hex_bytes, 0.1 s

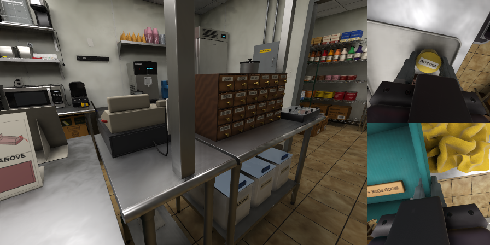R -1804 261 227, 12 98 -16, -82 1 -57, 13. L -1464 356 407, 0 100 0, -57 0 82, 50. Base. Camera 382, -1 28 96, 100 3 0

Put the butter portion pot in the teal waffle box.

800800800800800800EC78078046F38008008007DE800800800
